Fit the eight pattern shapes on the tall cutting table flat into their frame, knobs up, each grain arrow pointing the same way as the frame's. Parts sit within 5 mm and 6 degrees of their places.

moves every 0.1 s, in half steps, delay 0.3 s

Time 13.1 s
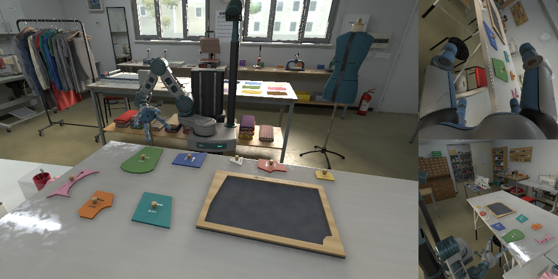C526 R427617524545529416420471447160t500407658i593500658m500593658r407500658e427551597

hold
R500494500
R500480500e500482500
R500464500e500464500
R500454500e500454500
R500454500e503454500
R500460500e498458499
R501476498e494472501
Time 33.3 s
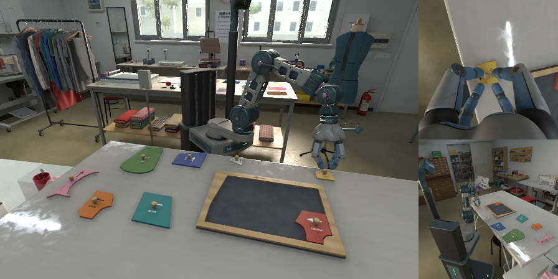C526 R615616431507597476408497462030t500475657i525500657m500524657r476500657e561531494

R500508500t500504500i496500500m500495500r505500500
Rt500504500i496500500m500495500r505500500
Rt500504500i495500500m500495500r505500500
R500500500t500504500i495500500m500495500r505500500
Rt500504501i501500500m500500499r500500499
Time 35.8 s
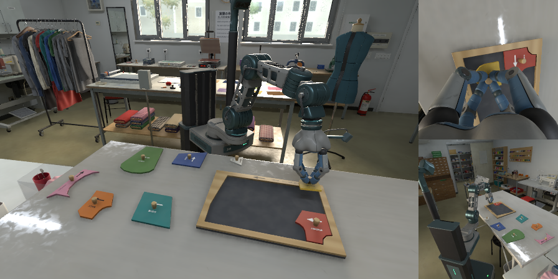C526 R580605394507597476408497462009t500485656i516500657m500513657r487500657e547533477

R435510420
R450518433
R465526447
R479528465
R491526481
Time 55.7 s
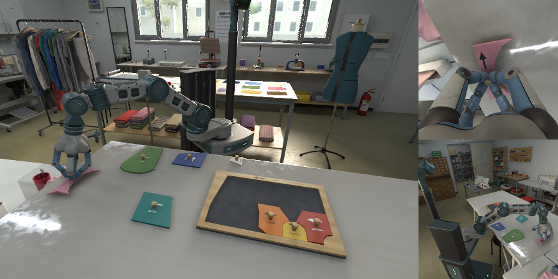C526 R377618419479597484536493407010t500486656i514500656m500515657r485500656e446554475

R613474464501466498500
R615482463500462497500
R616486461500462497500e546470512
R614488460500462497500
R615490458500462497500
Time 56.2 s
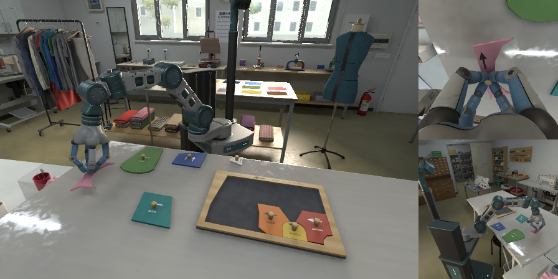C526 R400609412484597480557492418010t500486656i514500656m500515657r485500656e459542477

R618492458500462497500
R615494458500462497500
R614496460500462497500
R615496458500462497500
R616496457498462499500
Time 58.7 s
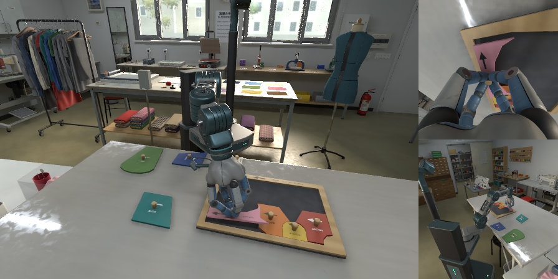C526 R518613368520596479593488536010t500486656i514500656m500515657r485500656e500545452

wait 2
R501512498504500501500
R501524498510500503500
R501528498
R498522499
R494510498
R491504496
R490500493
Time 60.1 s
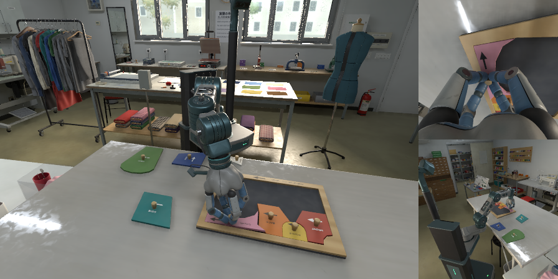C526 R516618367519597483593488535010t500486656i514500656m500515657r485500656e500549448

hold
R500502500i480500488m501478487r520500489
R500502500
hold
hold
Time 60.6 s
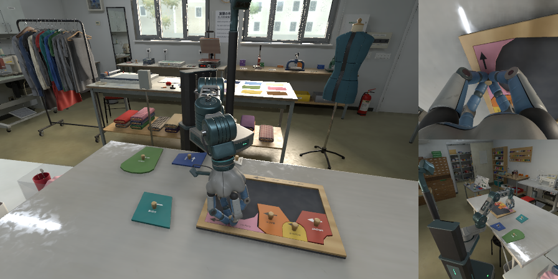C526 R517619367515598485593491535010t500486656i514500656m500515657r485500656e503550448

R498500499t500506497i490500495m500489494r510500495
Rt500501500i499500500m500499500r499500500
R498496499t500498500i502500500m500502500r498500500
R498494499t500496500i504500500m500504500r496500500
R500488500t500488500i511500500m500510500r490500500
R500480503t500487500i513500500m500512499r488500500
R500466507497500500500t500490501i509500501m500509500r491500501
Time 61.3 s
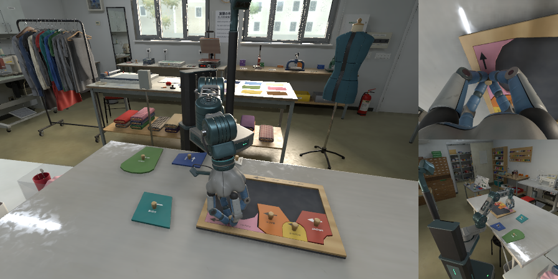C526 R516619367514598485594492534013t500485657i516500657m500517657r483500657e503549448

R499456514493504502500m500504500r496500500e495472534
R505454536482510504500e496440579
R509460559472518507500i501500500e501420620
R514470585465524507500e498418650
R520480604460530503500e490430664
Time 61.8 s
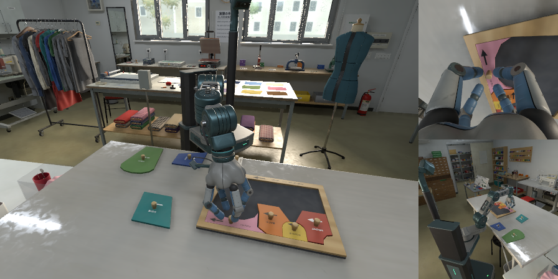C526 R516612368514597482594493533038t500472657i528500657m500529657r472500657e502546451

R520488617462532497500
R523494624470532490500
R526500623482530484500
R527502622493528480500
R524502612511526481500
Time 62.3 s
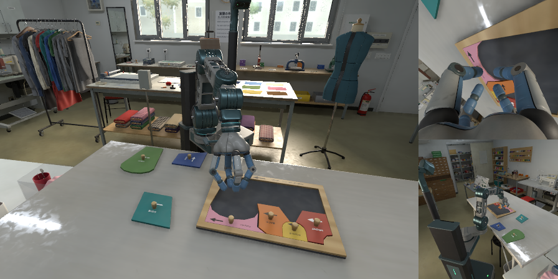C526 R520605389504587451599502512038t500471658i528500657m500529657r472500657e500528488

R523502599532524487500
R523502589546524492500
R526502589554522495500
R525502591553524499500
R522504588550526507500
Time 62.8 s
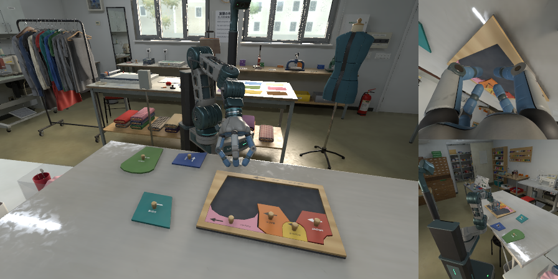C526 R526604419504586449598488486038t500471658i529500657m500529657r472500657e491529513

R521506585539524511500
R521508580527522515500
R517510572516520512500
R513512560508516509500
R507514540505510504500
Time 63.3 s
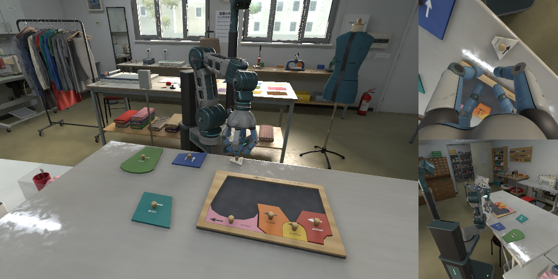C526 R531606443495599485592499462038t500471658i529500657m500529657r472500657e494529510

R503516522503504502500
R501512508
hold
hold
hold
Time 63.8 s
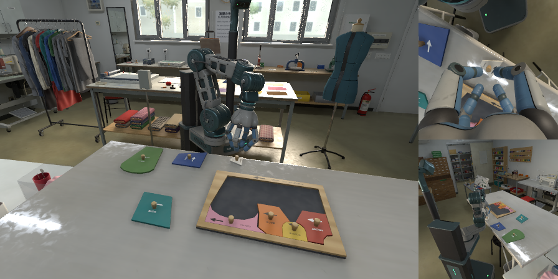C526 R533609456488599493587507451038t500471658i529500657m500529657r472500657e493531509

hold
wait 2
R496520499t500505500i496500500m500496500r504500500
R491540498
R491546498t500505500i496500500m500496500
R496540499t500505500i496500500m500496500r504500500e503494490
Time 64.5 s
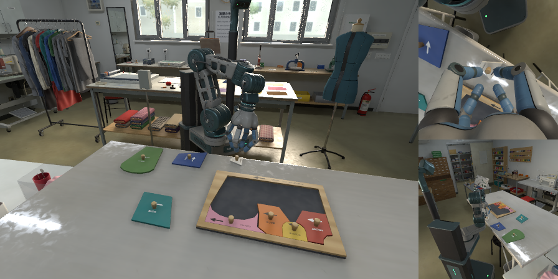C526 R534610456487599493587508451038t500471658i529500657m500529657r472500657e493530509

R500530500t500505500i496500500m500496500r504500500e498494486
R500520500t500505500i496500500m500496500r504500500e498496489
R500510500t500505500i496500500m500496500r504500500e499496494
R500506500t500505500i496500500m500496500r504500500e498496496
Rt500505500i496500500m500496500r504500500e496498495
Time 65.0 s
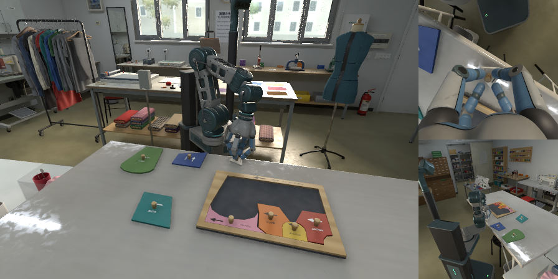C526 R532620456487599494587508451025t500479658i523500657m500523657r477500657e494529508

R500502500t500505500i495500500m500495500r504500500
Rt500506500i495500500m500495500r504500500
Rt500500499i495500500m500501500r499500500
Ri495500500m500501499r499500500
Rt500505497i497500498m500494497r505500498
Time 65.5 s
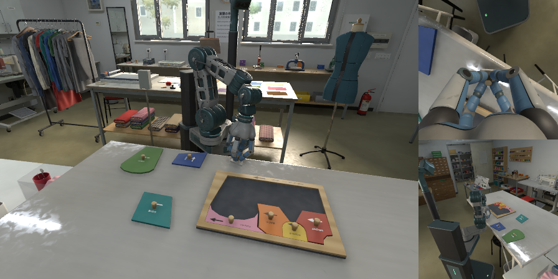C526 R532621456487599493587508451013t500486658i517500657m500518658r482500657e494529506

Rt500511496i490500495m500485494r514500494
Rt500514494i485500491m500481491r519500491
hold
R503490500i485500491m500481490
R506470499r518500490
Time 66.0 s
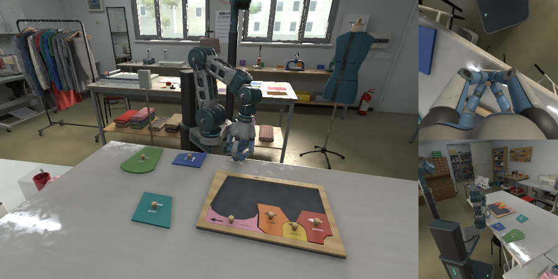C526 R532622456487599493587508451011t500488657i513500657m500518657r483500658e494529506

R513452485500492500500t500513493m500480490
R523444459500476500500t500514493i484500490m500479489r520500489
R532450434502462501500t500515492i482500489m500477487r522500488
R537464413500452500500t500516491i481500488m500476486r523500487
R540476403500446500500
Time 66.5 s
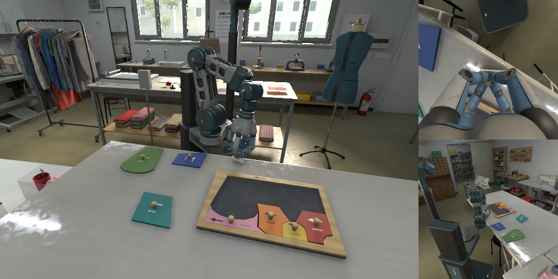C526 R533616455488599493588507453009t500489657i512500657m500517658r483500657e493529507

R538484399499444502500
R538490399497442500500
R538494401498442499500
R537496403498444499500
R535498402497444500500
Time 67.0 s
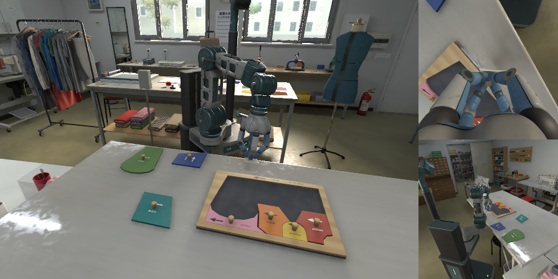C526 R543607433491599490599508493009t500489657i512500656m500517658r484500657e506527495

R537500403496444499500
R536500405497442498500
R535502406498444499500i482501489m501475486
R535506406498444499500
R533510412498448499500
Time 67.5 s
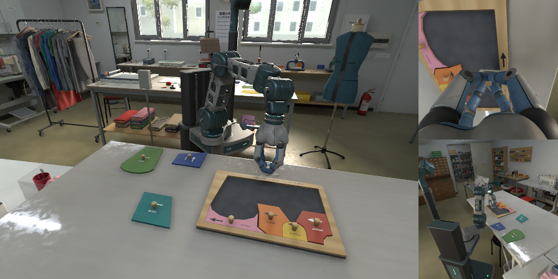C526 R552606408497599487590508542009t500489657i512500656m500517658r484500657e519531478

R527514423498454499500
R524520438498462499500
R520528450498472499500
R513530465497482498500
R506528482t500516491i483501490r523501487
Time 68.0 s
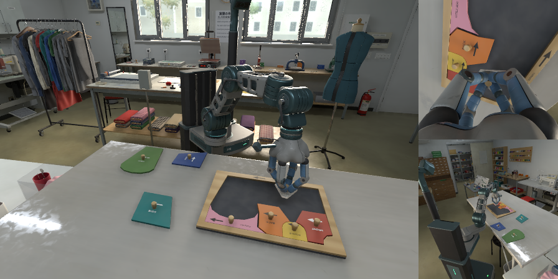C526 R561607385504599488561507579009t500489657i512500656m500517658r484500657e528542459

R502518494498498499500
hold
R501502498
hold
Ri483501490m501475485r523501486
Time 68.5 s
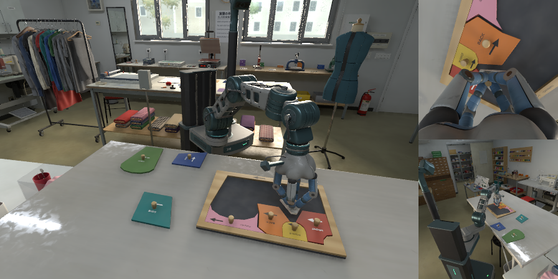C526 R564614378507599488549507587009t500489657i512500656m500517658r484500657e531548451

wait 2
Rt500517490i483501490m501475485r523501486
Ri483501491m501475485r523501487
Ri484501491m501475485r523501487
Ri483501491m501475485r523501487
R502502501i483501490m501475484r523501486
R502512501501500506500i483501490m501475484r523501486
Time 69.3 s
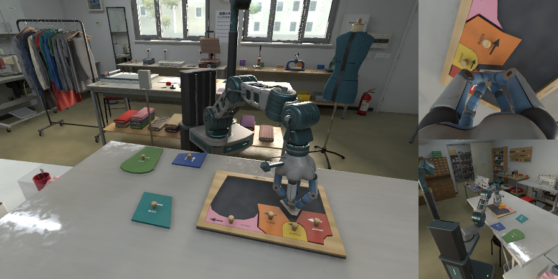C526 R564614377507599488549507587009t500489657i512500656m500517658r484500657e530548451

R500522500501502508500i484501490m501475484r523501486
R503524500i484502490m501475485r523501487
R500520497i484502490m501475485r523502486
R496512492i484502491m501475485r523502487
R497506488i484502491m502475485r523502487
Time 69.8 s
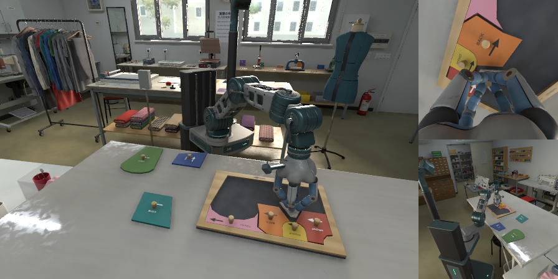C526 R564617377503599488549509587009t500489657i512500657m500517657r484500657e533549451

R497502483i484502491m502475485r523502487
R497502483i484502491m502475485r523502487
Ri484502491m502475485r523502487
R501502496i484502491m502474485r523502487
Ri484502491m502474485r523502487
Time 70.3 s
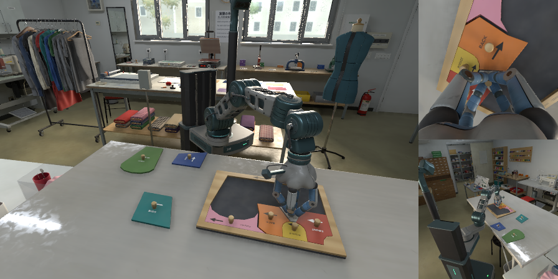C526 R563619375503599489550508586009t500489657i512500657m500517657r484500657e534551449

Ri484502491m502474485r523502487
Ri484502491m502474485r523502487
Ri484502491m502474485r523502487
Rt501517490i484502491m502474485r523502487
R502502497500500500500t500509495i492501496m501486493r512501494
Rt500499500i499500500m500500499r499500500
R502500497t500498500i502500500m500502500r498500500
R502496497t500496500i504500500m500504500r496500500
R501492498t500488500i511500500m500510500r490500500
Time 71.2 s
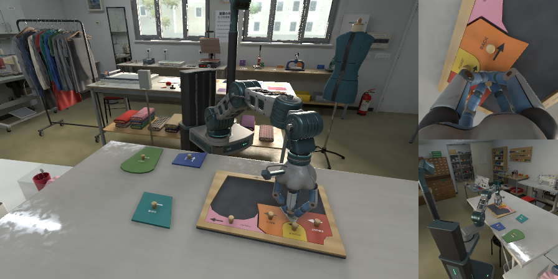C526 R563619374503599489549508587009t500489657i512500657m500517658r484500657e534552448

R500486500t500484499i517500499m500515499r487500499
R498472503497500500500t500488500i513500500m500510500r492500500
R494458508496502499500i506500500m500502500
R482452521486510495500e463456543
R463458537474522491500
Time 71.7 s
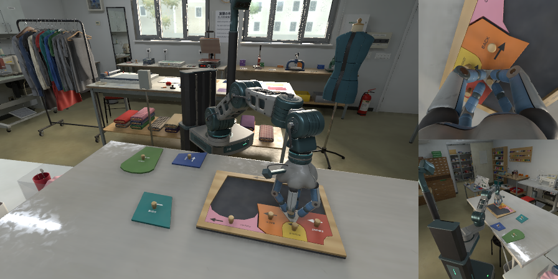C526 R563617374503599489549508587030t500478657i522500657m500527658r475500658e534552448

R442466552465530487500
R434478563463534483500
R426488570464538481500
R419494577467540478500
R415496581472540477500
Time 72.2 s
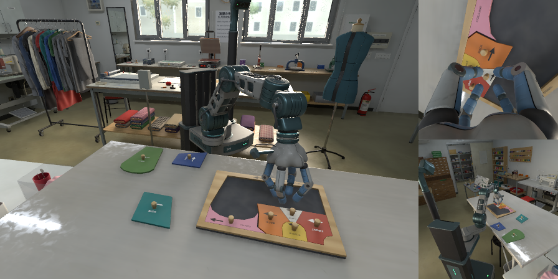C526 R556607380506596471561519577038t500472657i528500657m500529658r471500658e522539464

R411498586479540477500
R409500587487542480500
R410502588496542482500
R414502586508540486500
R421502581526538489500
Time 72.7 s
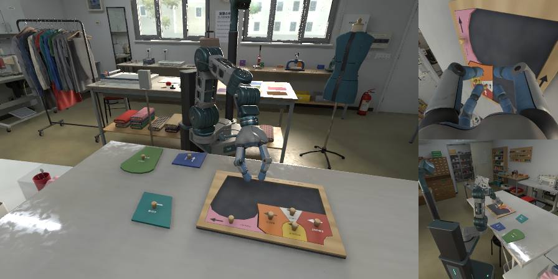C526 R536604399508582443588522543038t500472657i528500657m500529658r471500658e499527496

R425502574538536493500e473502530
R429502572546536494500
R430502575550536497500
R434502576549536501500
R436504577545538506500
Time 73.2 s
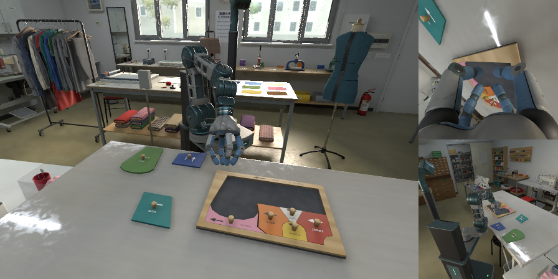C526 R514605421498586450599508510038t500472657i528500657m500529658r471500658e484528515

R440506575540538513500
R444506573532534514500
R449506572517530510500
R454508566505526506500
R461510556500522503500
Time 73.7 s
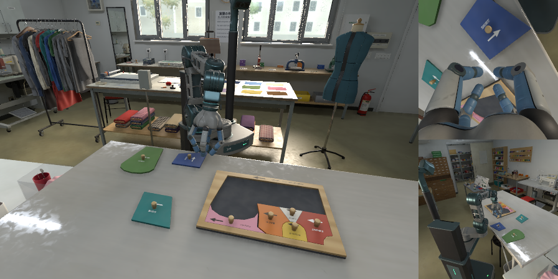C526 R496606442486598487597511480038t500472657i528500657m500529658r471500658e484528516

R473514537500516503500
R485516521
R493514510502504501500
hold
hold
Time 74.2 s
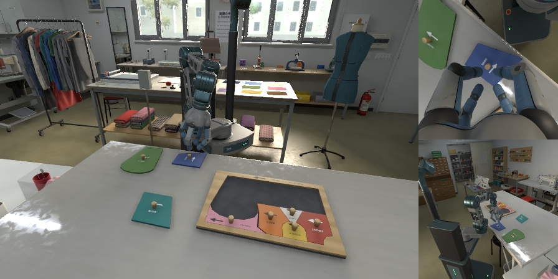C526 R484608457480598497590517460038t500472657i528500657m500529658r471500658e480530525

hold
hold
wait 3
R491520498t500505500i496500500m500494500r505500500
R482540497
R484546498t500505500i496500500r505500500
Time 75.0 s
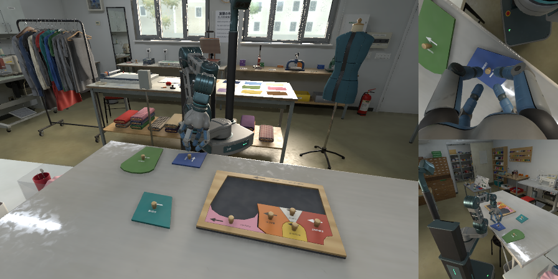C526 R483610458479598498589518458038t500472657i528500657m500529658r471500658e480530525

R493540500t500505500i496500500m500494500r505500500e498492489
R500530500t500505500i496500500m500494500r505500500e494492488
R500520500t500505500i496500500m500494500r505500500e495496494
R500510500t500505500i496500500m500494500r505500500e497498498
R500506500t500505500i496500500m500494500r505500500e497498498
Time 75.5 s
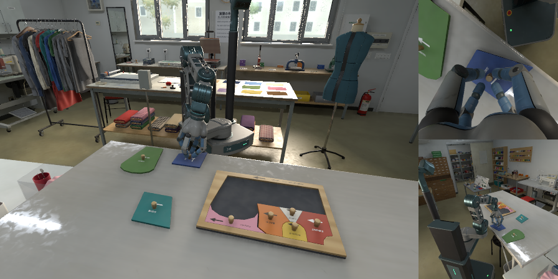C526 R481619458479598498589518458024t500478658i523500657m500522658r478500658e481529523

Rt500505500i496500500m500494500r505500500e497498498
R500502500t500500499i496500501m500499500r506500500
Rt500500499i496500500m500500499r506500500
Ri495500500r501500499
Rt500508497i493500496m500489495r509500495
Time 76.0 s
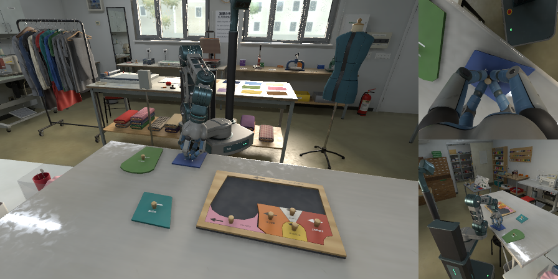C526 R481621458479598498589518458012t500484658i518500657m500515659r484500658e480528522

Rt500513494i485500491m500481490r517500489
Rt500515493i482500488m500478488r521500487
Rt500512494i485500491m500482491r517500490
Rt500511495i486500492
R503490500
R508470499500498500500
R526454485500492500500
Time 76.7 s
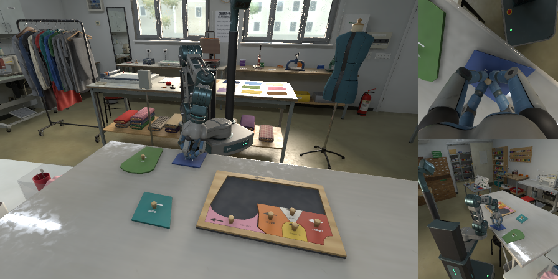C526 R481622458479598498589518458010t500485657i515500657m500514657r486500657e480528522

R547448463502482501500t500512494i484500491m500481490r518500490
R568454438503470500500t500513493i482500490m500479488r520500488
R583466422503462500500t500515493i480500489m500477487r522500487
R592476416503458500500t500515492i479500488m500476486r523500486
R599482417500456500500
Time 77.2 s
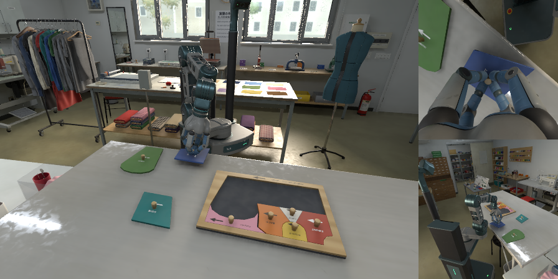C526 R486613454480598496592518464010t500485657i515500657m500514658r486500657e480528521

R602486419500456500500
R604490423500456497500
R607494425500454497500
R608494428500454497500
R611494430500452497500
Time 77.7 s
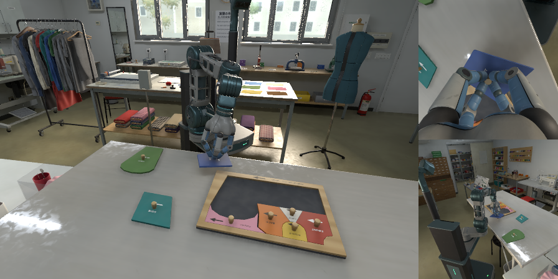C526 R510607433482598492598518500009t500485657i515500657m500514658r486500657e493527501

R612494433500450497500
R614496437500450497500
R617498440500448497500e568530441
R617500442500446497500
R612502446499446494500
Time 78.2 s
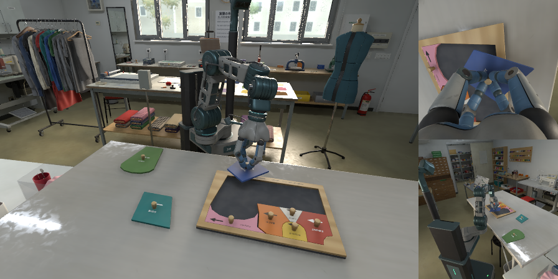C526 R538605414489599487590515541009t500485657i515500657m500514658r486500657e511530484

R603506454499448494500
R590510462499452494500
R573516469500462497500
R553524475500472497500
R533528482500480497500
